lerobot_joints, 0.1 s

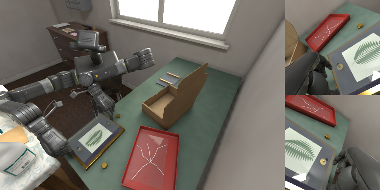R joints 125 63 -90 106 95 -65 19, 559 -237 33, -2 8 -100, 88 47 2, 31, tips 10 15 124, 13 80 125, 6 44 72, -10 41 65, -21 39 58. L joints 141 3 -96 108 90 -100 133, 445 -44 32, 6 -4 -100, -85 -52 -3, 33, tips 10 -14 124, 13 -81 126, 6 -43 72, -10 -41 64, -21 -40 58. Torso joints 107. Base. Camera 934 -32 605, -67 28 -68, 40 92 -1
{"right_j1.pos": 125.0, "right_j2.pos": 63.0, "right_j3.pos": -90.5, "right_j4.pos": 106.4, "right_j5.pos": 94.8, "right_j6.pos": -64.7, "right_j7.pos": 18.6, "right_grip.pos": 33, "right_thumb_x.pos": 9.8, "right_thumb_y.pos": 15.3, "right_thumb_z.pos": 123.9, "right_index_x.pos": 13.4, "right_index_y.pos": 79.7, "right_index_z.pos": 125.3, "right_middle_x.pos": 6.2, "right_middle_y.pos": 43.7, "right_middle_z.pos": 72.5, "right_ring_x.pos": -10.2, "right_ring_y.pos": 40.6, "right_ring_z.pos": 64.9, "right_little_x.pos": -21.0, "right_little_y.pos": 39.3, "right_little_z.pos": 58.3, "left_j1.pos": 140.6, "left_j2.pos": 2.9, "left_j3.pos": -96.2, "left_j4.pos": 108.5, "left_j5.pos": 90.3, "left_j6.pos": -100.2, "left_j7.pos": 133.5, "left_grip.pos": 35, "left_thumb_x.pos": 10.4, "left_thumb_y.pos": -14.0, "left_thumb_z.pos": 123.6, "left_index_x.pos": 12.9, "left_index_y.pos": -81.4, "left_index_z.pos": 125.5, "left_middle_x.pos": 6.1, "left_middle_y.pos": -43.2, "left_middle_z.pos": 72.3, "left_ring_x.pos": -9.8, "left_ring_y.pos": -40.6, "left_ring_z.pos": 64.5, "left_little_x.pos": -21.0, "left_little_y.pos": -39.8, "left_little_z.pos": 58.0, "t1.pos": 107.3, "forward.pos": 0.0, "left.pos": 0.0, "turn_left.pos": 0.0}

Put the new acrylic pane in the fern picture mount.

{"right_j1.pos": 124.8, "right_j2.pos": 63.0, "right_j3.pos": -90.5, "right_j4.pos": 107.2, "right_j5.pos": 94.8, "right_j6.pos": -64.4, "right_j7.pos": 19.0, "right_grip.pos": 37, "right_thumb_x.pos": 15.0, "right_thumb_y.pos": 12.4, "right_thumb_z.pos": 124.2, "right_index_x.pos": 15.5, "right_index_y.pos": 80.9, "right_index_z.pos": 125.2, "right_middle_x.pos": 6.2, "right_middle_y.pos": 43.9, "right_middle_z.pos": 72.0, "right_ring_x.pos": -10.3, "right_ring_y.pos": 40.7, "right_ring_z.pos": 65.1, "right_little_x.pos": -20.5, "right_little_y.pos": 39.3, "right_little_z.pos": 58.2, "left_j1.pos": 140.4, "left_j2.pos": 3.1, "left_j3.pos": -96.1, "left_j4.pos": 108.5, "left_j5.pos": 89.8, "left_j6.pos": -99.5, "left_j7.pos": 133.2, "left_grip.pos": 37, "left_thumb_x.pos": 14.7, "left_thumb_y.pos": -12.1, "left_thumb_z.pos": 124.2, "left_index_x.pos": 15.0, "left_index_y.pos": -81.8, "left_index_z.pos": 125.8, "left_middle_x.pos": 6.1, "left_middle_y.pos": -43.3, "left_middle_z.pos": 72.1, "left_ring_x.pos": -9.8, "left_ring_y.pos": -40.6, "left_ring_z.pos": 64.7, "left_little_x.pos": -21.0, "left_little_y.pos": -39.6, "left_little_z.pos": 57.5, "t1.pos": 107.3, "forward.pos": 0.0, "left.pos": 0.0, "turn_left.pos": 0.0}
